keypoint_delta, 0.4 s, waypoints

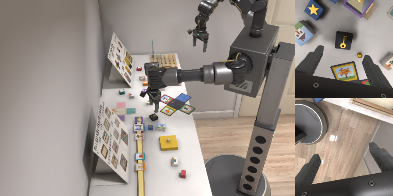R 337 1009 1906, 0 100 0, -54 0 84, 95. L 14 1223 1526, 0 100 0, -38 0 92, 77. Base. Camera 1321, -1 60 80, 100 2 0

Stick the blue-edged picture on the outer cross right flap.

R500500500 L442500444450501454550501546 B500500500
